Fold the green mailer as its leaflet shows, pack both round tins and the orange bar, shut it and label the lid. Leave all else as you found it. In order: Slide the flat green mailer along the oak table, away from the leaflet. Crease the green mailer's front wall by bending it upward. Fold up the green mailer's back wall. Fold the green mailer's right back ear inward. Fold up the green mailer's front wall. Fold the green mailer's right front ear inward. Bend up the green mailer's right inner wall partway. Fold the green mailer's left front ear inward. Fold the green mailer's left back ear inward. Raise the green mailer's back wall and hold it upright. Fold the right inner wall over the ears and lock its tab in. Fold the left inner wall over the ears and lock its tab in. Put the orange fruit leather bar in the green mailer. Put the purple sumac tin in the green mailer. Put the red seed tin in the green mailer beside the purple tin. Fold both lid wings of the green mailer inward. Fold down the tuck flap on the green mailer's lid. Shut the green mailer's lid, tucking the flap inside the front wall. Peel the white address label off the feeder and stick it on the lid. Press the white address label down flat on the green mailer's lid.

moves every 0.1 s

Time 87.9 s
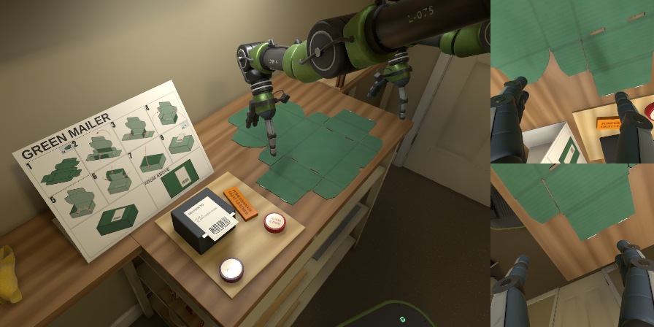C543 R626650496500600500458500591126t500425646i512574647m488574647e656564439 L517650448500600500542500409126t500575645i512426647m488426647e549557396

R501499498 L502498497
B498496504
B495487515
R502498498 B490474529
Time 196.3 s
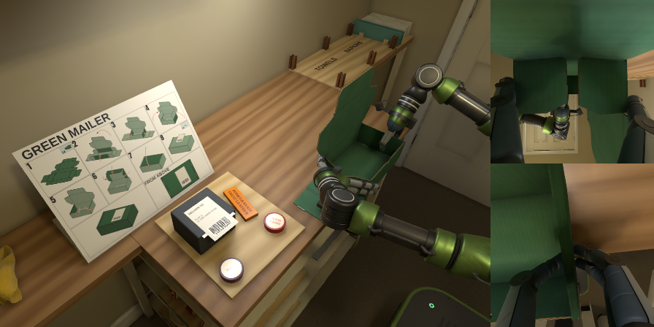C543 R619667460493599508568499574008t500484644i512510646m488510646e702628417 L579662423559540570426491567126t500590637i512412641m488410639e633629329

Rt500499500m500500499
Ri500499500
Li500499498
hold
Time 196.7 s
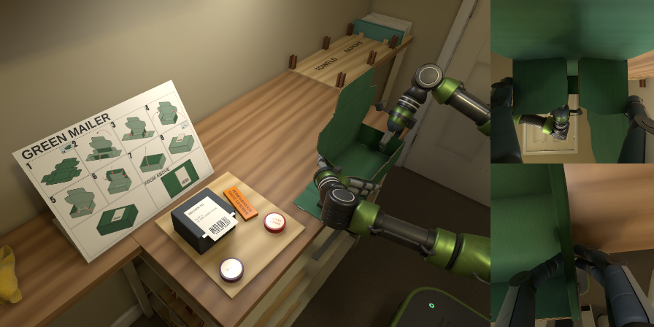C543 R619667460493599507568499574010t500483644i512510646m488511645e702628417 L579662423559539571426491567126t500590637i512413640m488407636e633629329

Rm500500501 Lt500499500i500494496
Lt500501500i500493496
R501500500 Lt500500501i500496498m500501500
Rm500499500 Lt500499501i500499500m500501501
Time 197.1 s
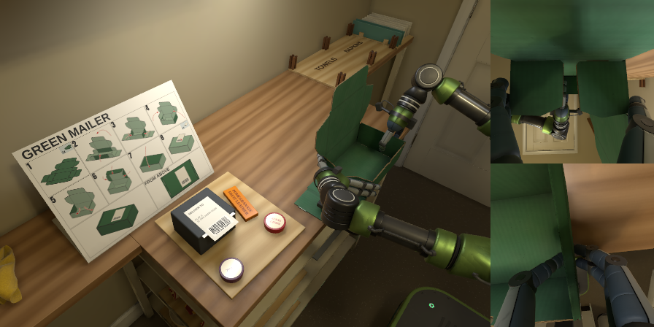C543 R619667460493599507568499574010t500483644i512510646m488512646e702628417 L579662423559539571426491566126t500592636i512406636m488406636e633629329

Li500502502
Li500503502
Lm500502502
Lt500499500m500503502
hold
Li500502501
Lm500501501
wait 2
Rt500504499i500497499m500498499
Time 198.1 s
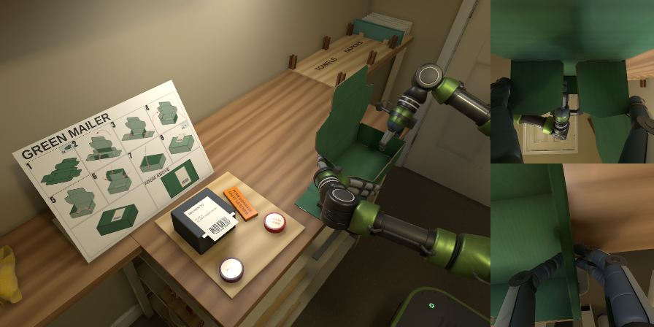C543 R619667460493599507568499574010t500483644i512510646m488511646e702628417 L579662423559539571426491567126t500591636i512410638m488405636e633629329

Ri500496499m500497499
Rt500504499
Ri500495498m500497499
R500501499t500503499m500497499
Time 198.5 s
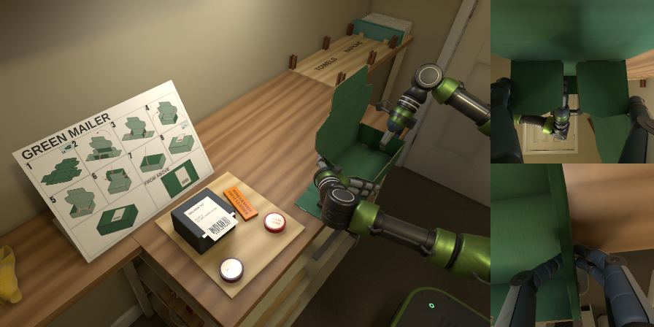C543 R619667460493599507568499574008t500485643i512510646m488511646e702628417 L579662423559539570426491567126t500591636i512410638m488405636e633629329

R500502499
R500503499
R500504499
R500505499501500499500
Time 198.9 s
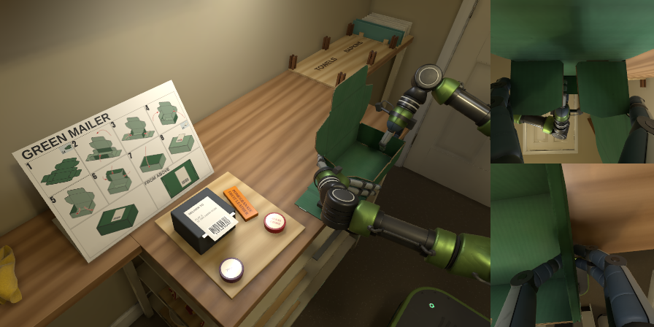C543 R619667460493599508568499574006t500486643i512509646m488510646e702628417 L579662423559539571426491567126t500591636i512410638m488405636e633629329

R500506499502500498500
R500505499502500498500
R500505499502500498500
R501504499
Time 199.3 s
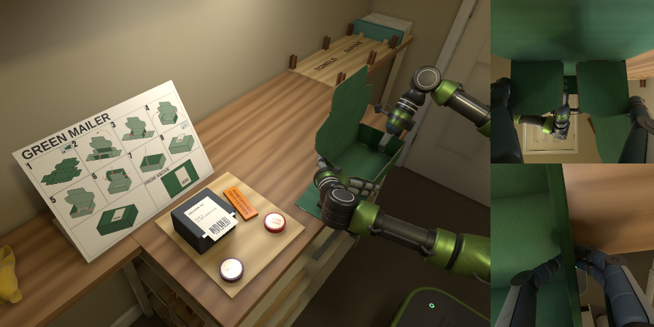C543 R619669460495599510568497573006t500487643i512509646m488510646e702628417 L579662423559539571426491567126t500591636i512410638m488405636e633629329

R501504499m500498500
hold
R501503498
Ri500496499
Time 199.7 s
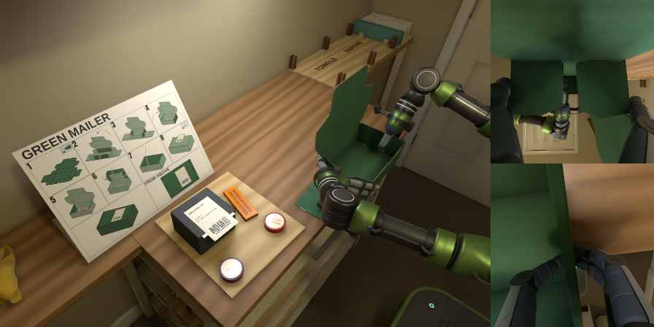C543 R619669460495599510568496573006t500487643i512509646m488510646e702628417 L579662423559539571426491567126t500591636i512410638m488405636e633629329

hold
hold
Rt500508497i500491497m500493497
R501501499t500515493i500485494m500487495
Rt500518491i500482492m500484493
Rt500518491i500482492
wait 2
R501501499501500499500
R501503498502500498500
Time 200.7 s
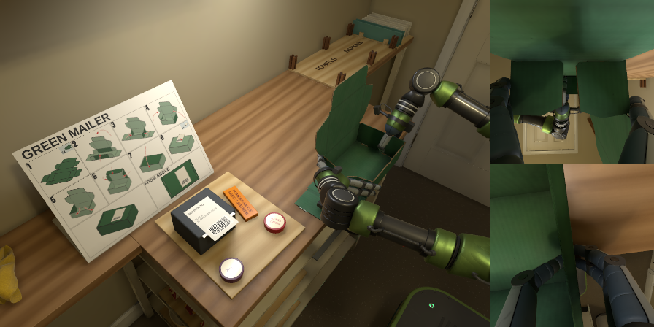C543 R619670460496599511568495573003t500488642i512508646m488509646e702628417 L579662423559539571426491567126t500591636i512410638m488405636e633629329

R500504498503500497500
R500506498503500497500
R501507498503500497500
R501508498503499497500
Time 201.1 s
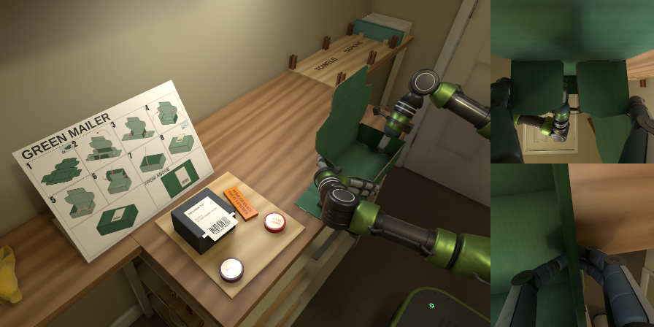C543 R619670460499599515568490573003t500489642i512508646m488509646e701627416 L579662423559539571426491567126t500591636i512410638m488405636e633629329

R501509499502499497500
R501510499502500497500
R501511499t500515493m500484492
R501511499500500499500
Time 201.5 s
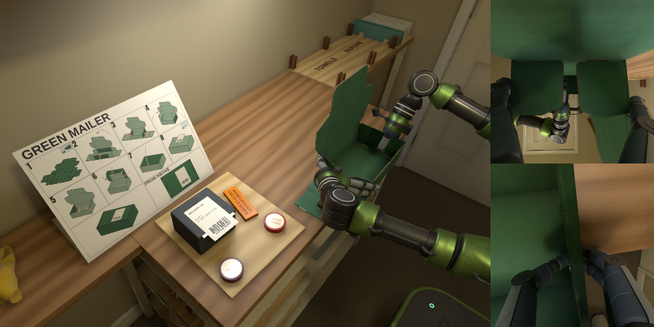C543 R619670460501598517567487573003t500489641i512509646m488509645e701627416 L579662423559539571426491567126t500591636i512410638m488405636e633629329

hold
hold
hold
R501511499503500496500
R501512498506500493500
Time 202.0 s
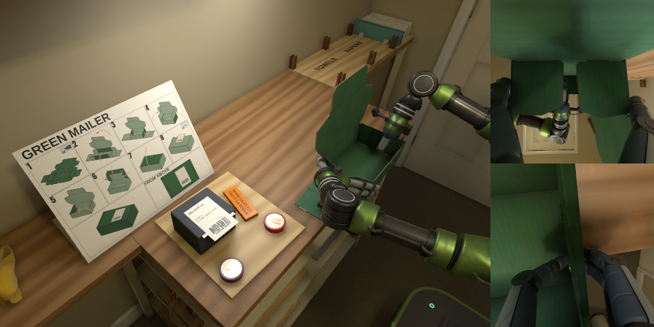C543 R619670460501598518567486573003t500490641i512509646m488510645e701627416 L579662423559539571426491567126t500591636i512410638m488405636e633629329

R500512498508500491500
R500512498509500490500
R500513498510500489500
R501513498510500489500
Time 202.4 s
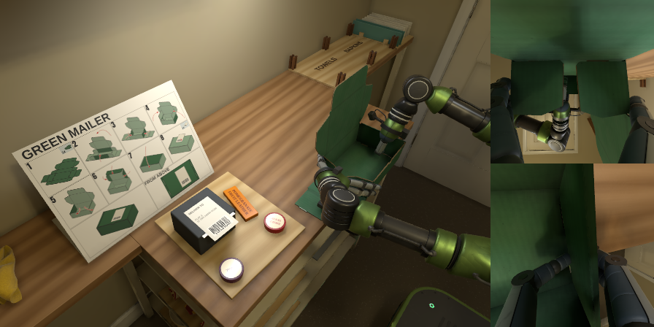C543 R618671459512595529565470570002t500492639i512511646m488511645e698627415 L579662423559539571426491567126t500591636i512410638m488405636e633629329

R501513498510500490500
R501513498509500491500
R502512499508500491500
R502512499507500492500t500510497
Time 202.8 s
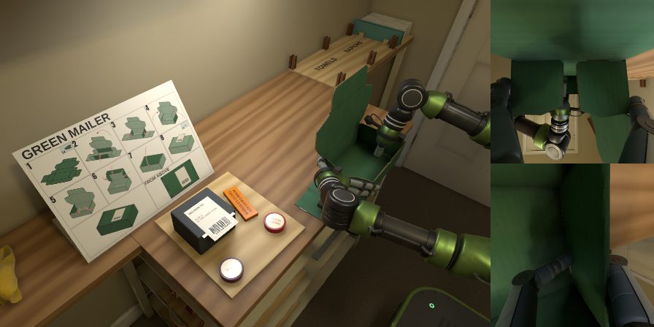C543 R618671459520590538562459567001t500493638i512512647m488512646e695626414 L579662423559539571426491567126t500591636i512410638m488405636e633629329

R502511499506500494500
hold
hold
hold
hold
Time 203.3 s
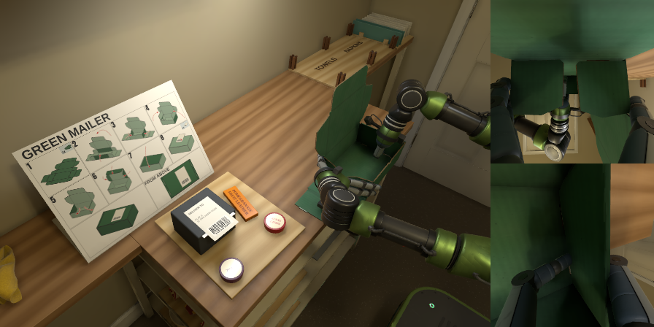C543 R618671459520590539561457566002t500493639i512511647m488512645e695626414 L579662423559539571426491567126t500592636i512410638m488405636e633629329

R503509500498500500500
R503507500493500504500
R504504501489500508500
R505502502486500511500
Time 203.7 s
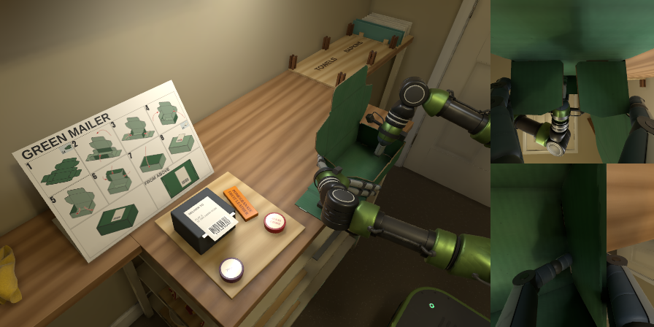C543 R618671459514594532564467570002t500493639i512512647m488512646e696627415 L579662423559539571426491567126t500591636i512410638m488405636e633629329

R505500502485500512500
R505499502486500512500
R504498502486500512500
R504498502487501511500t500513494m500483493
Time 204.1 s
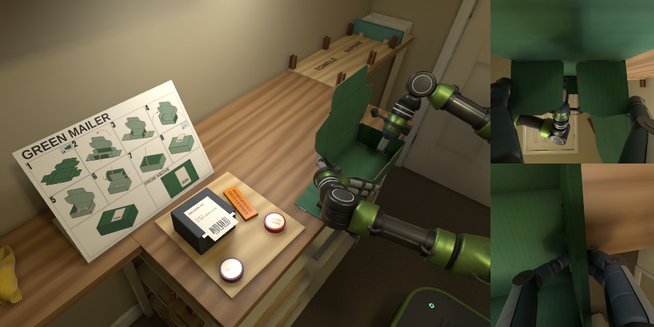C543 R618670460503598518566485573003t500491641i512510647m488511646e700627416 L579662423559539571426491567126t500591636i512410638m488405636e633629329

R503498501491501508500
R503499500495500505500t500515492i500482491
Li500499500
R501499499
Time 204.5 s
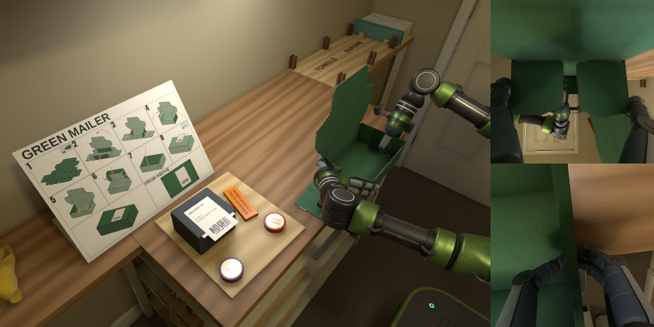C543 R619670460495599511567495574003t500490642i512510647m488510646e702628416 L579662423559539571426491567126t500591636i512409638m488405636e633629329

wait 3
Li500501500
Rt500517491i500483492m500484493
R500499499
hold
hold
R501498499t500509496i500491497m500492497
Rt500499500i500499500m500499500
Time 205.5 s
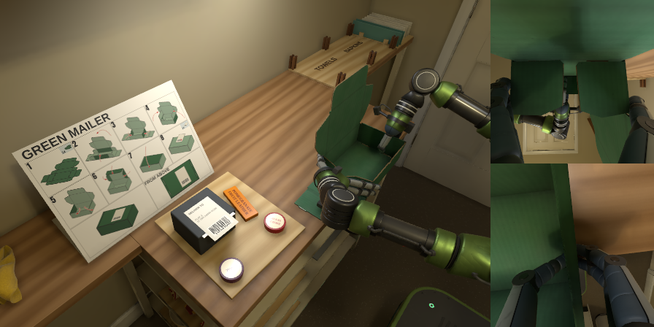C543 R619670460495599511567495574004t500490642i512510647m488511646e702628416 L579662423559539571426491567126t500591636i512409638m488405636e633629329

R502498500t500498500i500501500m500501500
R502498500t500497500i500502499m500502499
R502497500t500497500i500503499m500503499
R501495500t500491501i500512499m500510500
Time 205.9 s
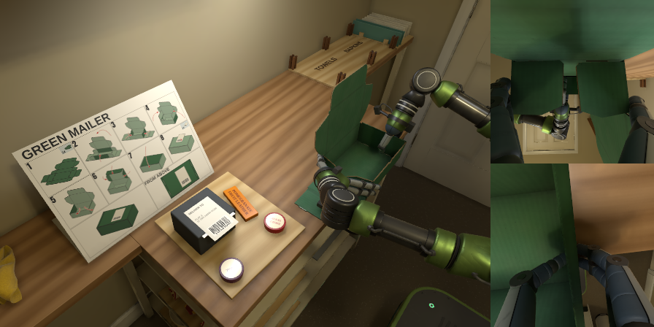C543 R619669460495599510567496574011t500486642i512513647m488514646e702628416 L579662423559539571426491567126t500591636i512409638m488405636e633629329

R499484498499500501500t500485502i500515499m500514500
R497470496497500502500t500483503i500513499m500514500
R497456495497500503500t500485502i500505500
R497449495t500495501i500499500m500502500
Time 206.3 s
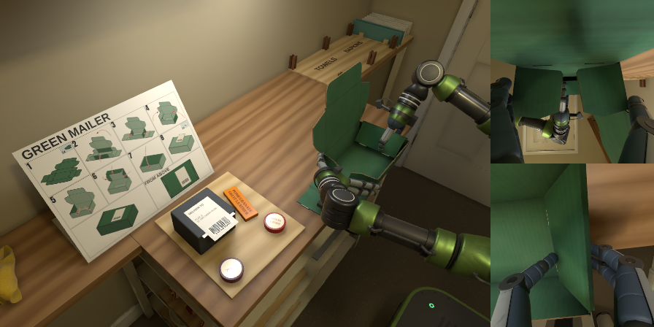C543 R618662459494599508567498574043t500468645i512528646m488529646e701627417 L579662423559539571426491567126t500591636i512409638m488406637e633629329

R498461496498500502500t500508499i500493499m500493499
R498477497t500519496i500486497m500485497
R500492498499500500500t500526492i500479494m500479494
R500497499i500479494m500478494
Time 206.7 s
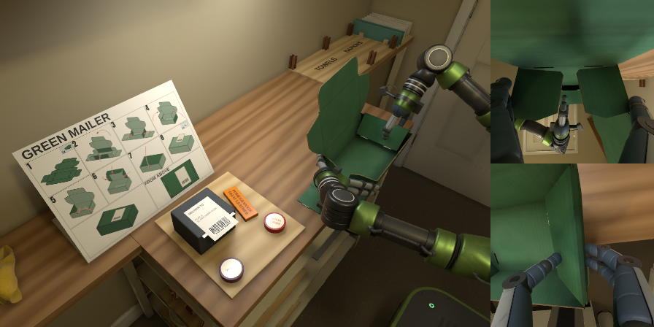C543 R618652458492599507568500574030t500478643i512524646m488525646e699627419 L578662423559539571426491567126t500592635i512409638m488405636e633629329

Rt500512497i500485496m500484496
Rt500506499i500490497m500489497
R501499499t500504500i500491498m500490498 L501499499
Rt500505499
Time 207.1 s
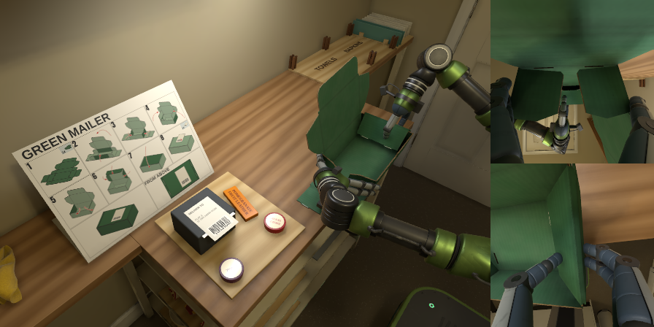C543 R618652458492599507568500574029t500477644i512523646m488524646e699626419 L578662423559539571426491567126t500592635i512409638m488405636e633629329

hold
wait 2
R494496493497500503500t500503499i500494498m500493498
R489492488495500505500t500501500i500496499m500495499
R488495488495500506500t500499501i500497499m500496499
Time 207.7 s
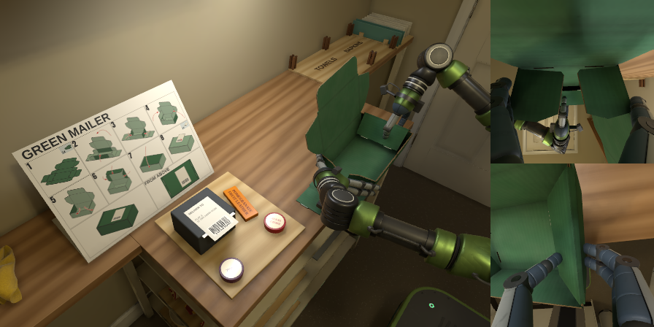C543 R617651457490599504568503574031t500477644i512524647m488525647e699626419 L578662423558539571426491566126t500593634i512409638m488405635e633629329

R492502491t500498501i500497499m500496499
R495509494t500497501
R497512496i500494499m500493499
R498510497499499501500t500499500i500492498m500491498
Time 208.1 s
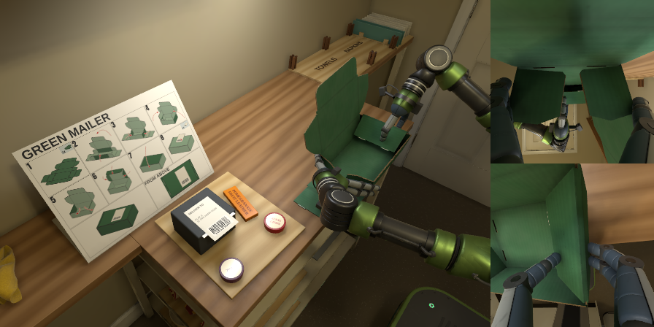C543 R615652455487599502568507573038t500475645i512530647m488531647e699627419 L578662422558539571426491566126t500595633i512409638m488404635e633629329

Rt500503499i500488497m500487497 Lt500495504
R498503497t500504499i500485497m500485497
Rt500506498i500484496m500483496
Ri500484496
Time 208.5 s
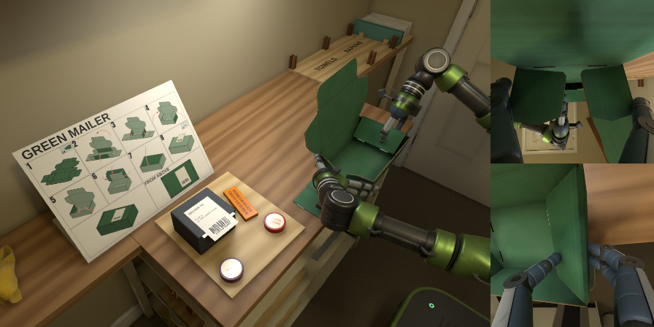C543 R615654455487599501567508574037t500476645i512530647m488530647e700627419 L577662422558539571425491566126t500596633i512409638m488404635e633629329

Rt500503499i500487497m500486497
Rt500501500m500487497 L505500503
Rt500500501i500489498
R499503497t500499501m500488498
R499506498501500500500
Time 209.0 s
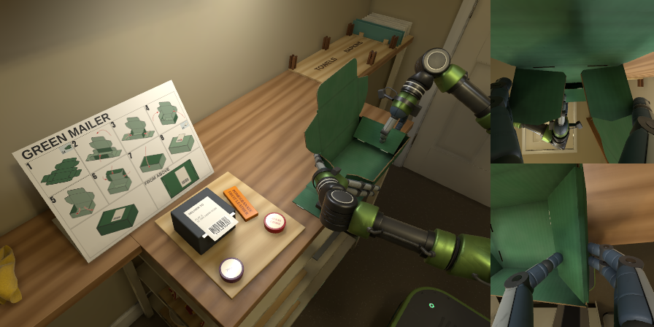C543 R615654455487599501567508574035t500477644i512529647m488530647e700627418 L577662422558539571425491566126t500596633i512409638m488404635e633629329

R500510498t500499500i500490498m500489498
R500512499501500499500t500498500
R500513499501499499500i500491498m500490498
R500513499502499499500
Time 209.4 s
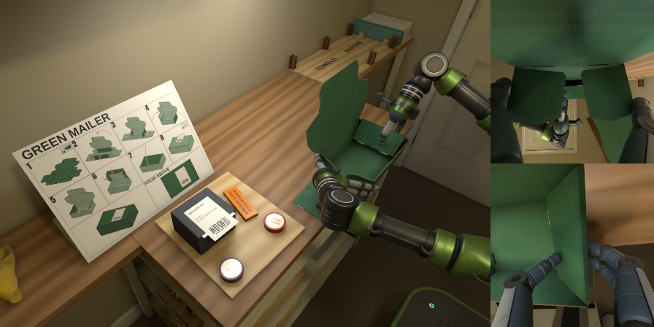C543 R615657456488599503568506573037t500476645i512530647m488530647e700627418 L578662423558539571425491566126t500596633i512409638m488404635e633629329

R501513500502499499500i500489497m500489497
R502513500502500498500t500501500i500488497m500488497
R502513501503500498500t500502500i500487497m500488497
R502512502503500498500
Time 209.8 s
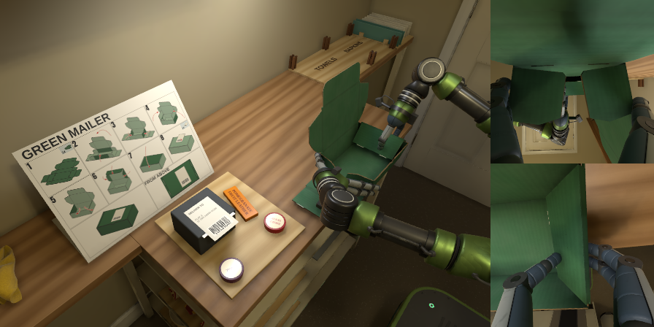C543 R616661456491599505568503574034t500476645i512527647m488527647e701627417 L578662423558539571426491566126t500595634i512409638m488404635e633629329

R503512503i500492498m500491498
R503513503502500499500t500499500i500494499m500493499
R503512503i500496499m500495499
R503511502t500499500i500498500m500497500
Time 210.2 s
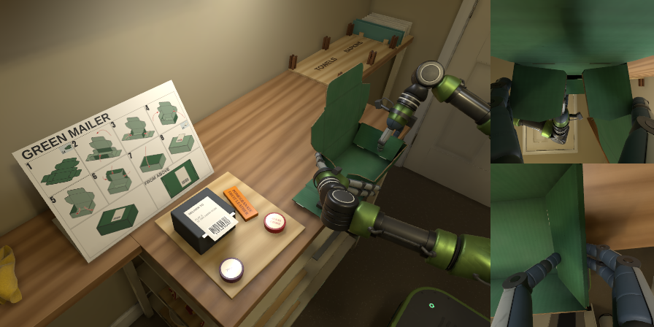C543 R616663457491599507567500574032t500475645i512524646m488523646e701627417 L578662423558539571426490566126t500595634i512409638m488404635e633629329

R503509501500500499500t500499501m500498500
Rt500501501i500496500m500497500
Rt500503500i500495499m500496499
hold
Rt500503499i500497499m500497499
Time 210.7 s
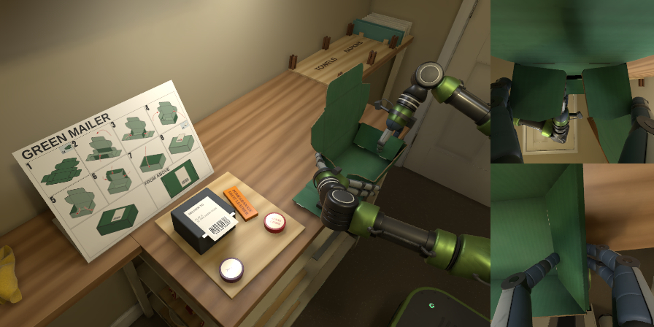C543 R617664457491599507567501574033t500473644i512523646m488523646e701627417 L578662423558539571426490566126t500595634i512409638m488404635e633629329

R501505500t500501500i500499500m500499500
R501504499t500499500i500501500m500501500
R500503498t500497500i500502500m500502500
R499502497t500496501i500503500m500503500
R499501497t500495501i500504500m500504500
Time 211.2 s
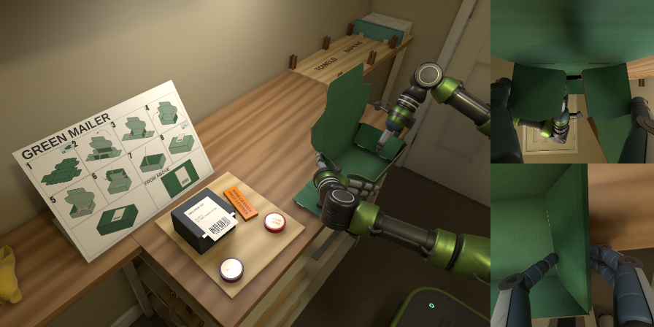C543 R616665457492599507567500574040t500470645i512527646m488527646e701627417 L578662423558539571426490566126t500594634i512409638m488404635e633629329

R499499497
Rt500497500m500502500
R500499498t500498500
Rm500499500
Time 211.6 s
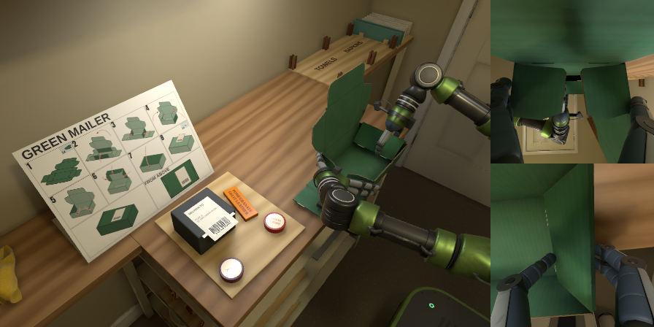C543 R616664457492599507568500574047t500467645i512531647m488531646e701627417 L578662423558539571426490566126t500593635i512409638m488405635e633629329

hold
Rm500498500
Ri500497500m500497500
Lt500480511i500505503m500505503
Ri500496499m500496499
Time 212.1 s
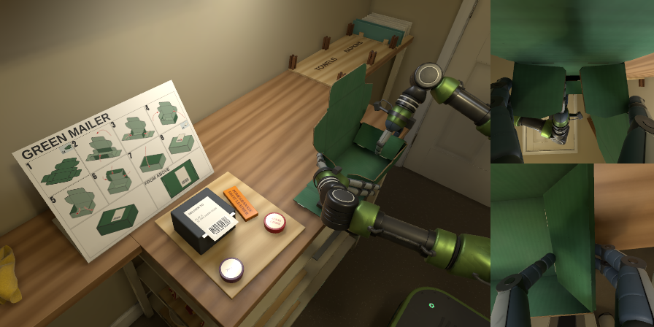C543 R616664456492599507567500574048t500466645i512531647m488531647e701627417 L578662423558539571426490566126t500592636i512410638m488406636e633629329

Rt500501500 Lm500505503
Ri500495499m500495499 Lt499490505i500505503m499506504
Ri500494499 Lt499492504i500506504m499508504
Rt500502500i500497500m500497500 Lt499493504i500508505m499507504
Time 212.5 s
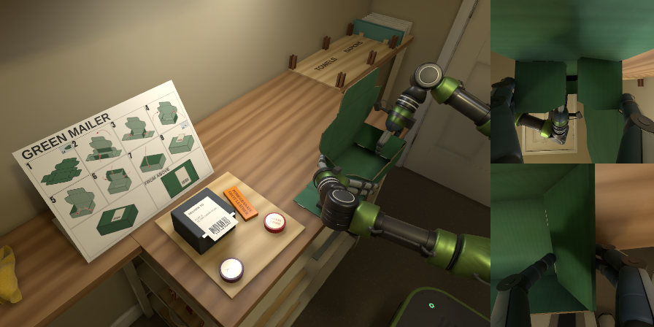C543 R616664456493599507568500574048t500467645i512532647m488532647e701627417 L578662423558539571425490566126t500582642i512414641m488412640e633629329

Rt500505499i500495499m500495499
hold
Rt500503500i500496499m500496499
Rt500500501
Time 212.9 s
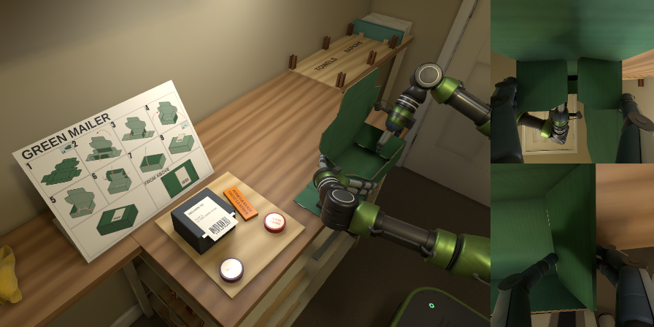C543 R616664456493599507568500574045t500470645i512532647m488532647e701627417 L578662423558539571425490566126t500582642i512415642m488414641e633629329

Rt500499501i500497500m500497500
Rt500498500i500497500
Ri500498500m500497500
Rm500497500
Li500498499
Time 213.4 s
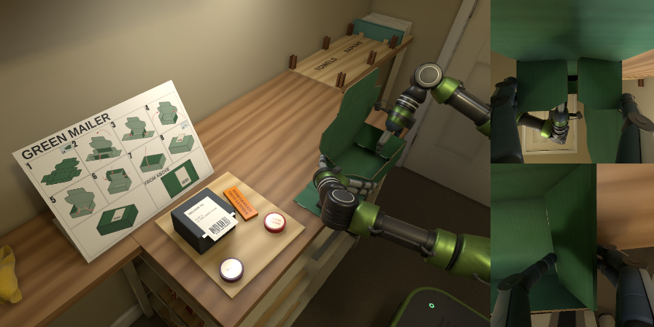C543 R616664456492599507568500574048t500468645i512533647m488533647e701627417 L578662423558539571426490566126t500582642i512415642m488414641e633629329

Rt500502500i500495499m500495499 Li500497498
Rt500503500i500494499m500494499 Lt500502499i500497497m500501500
Lt500503498i500497497m500501500
Lt500504498i500501500
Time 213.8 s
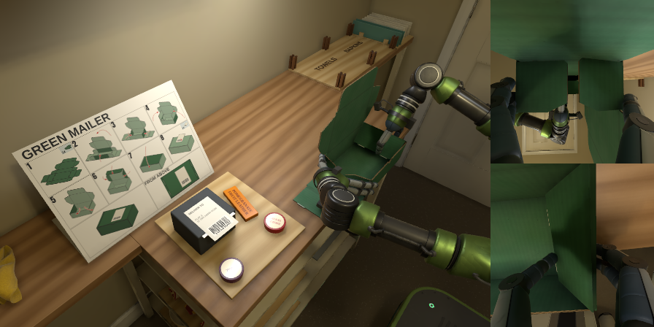C543 R616664456492599507568500574046t500470645i512532647m488532647e701627417 L578662423558539571426490566126t500586640i512412639m488414641e633629329

Rt500501500i500496500m500496500 Lm500500501
Rt500499500i500497500m500497500 Lt500497502i500502502m500500501
Ri500498500m500498500 Lt500491505m500501501
Rt500498500 Lt500490505
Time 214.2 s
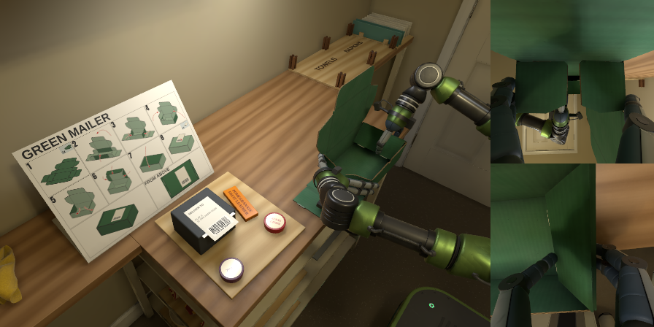C543 R616664456492599507568500574047t500469645i512533647m488533647e701627417 L578662423558539571426491566126t500587640i512414641m488412640e633629329

Lm500504502
Lt500494503m500505502
Lm500505503
Rt500501500i500497499m500497499
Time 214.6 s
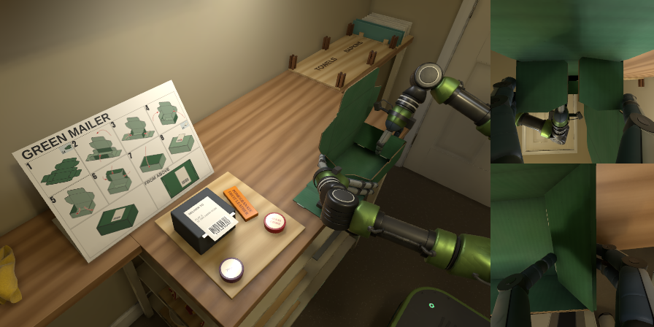C543 R616664456492599507568500574048t500468645i512533647m488533647e701627417 L578662423558539571426490566126t500584641i512414641m488414641e633629329

Ri500496499m500496499
Rt500502500
hold
Rt500502499i500495499m500495499
R501500500t500505499i500492499m500492499
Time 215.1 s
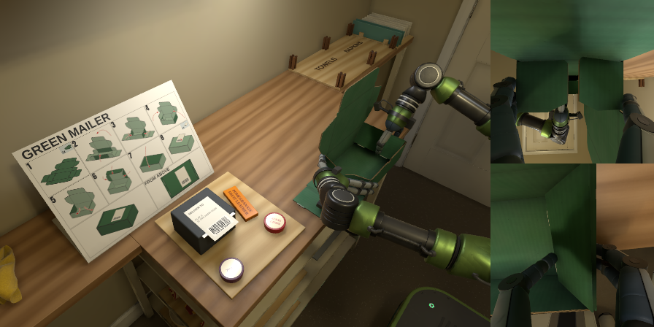C543 R616664456492599507568500574047t500469645i512533646m488533647e701627417 L578662423558539571426490566126t500584641i512414641m488414641e633629329

R502501502t500506499
R503502502499500501500t500506499i500491499m500491499
R503503503t500505499i500491498m500491498
R503503503497500503500t500505499i500491498m500491498
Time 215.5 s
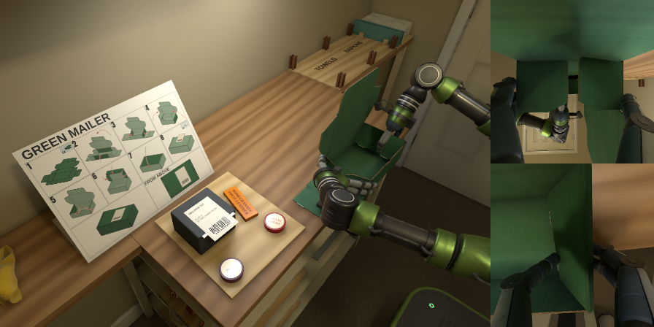C543 R617665457492599507568500574038t500474644i512529646m488528646e702627417 L578662423558539571426490566126t500584641i512414641m488414641e633629329

R504504504495500504500i500492499m500492499
R504504504493500507500t500504500
R505504504491500508500t500504500i500494500m500494500
R505503504490500510500t500504500i500494500m500494500
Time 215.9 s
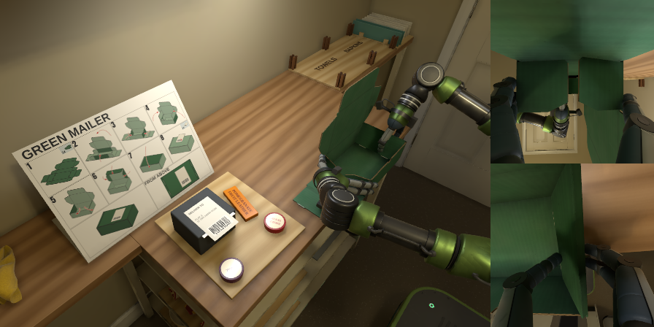C543 R617666458486599501567509573030t500477644i512524645m488524645e703628417 L578662423558539571426490566126t500584641i512414641m488414641e633629329

R506502505488499511500t500505499m500494500
R506502505488499511500t500505499i500494499m500494499
R506502505487500511500t500505499m500494499
R505502504488500511500t500505499i500495499
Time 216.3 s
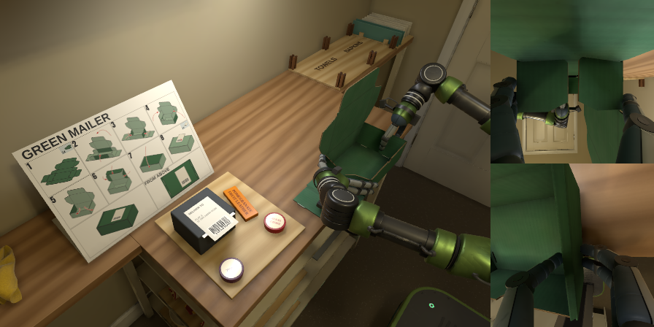C543 R619666460475596488565526572022t500480644i512519645m488520645e705628419 L578662423558539571426490566126t500584641i512414641m488414641e633629329

R504501504488500510500t500505499m500496500
R504501503490500509500i500497500
R503500503491500508500t500504499m500496500
R503500502494500506500t500504499i500498501
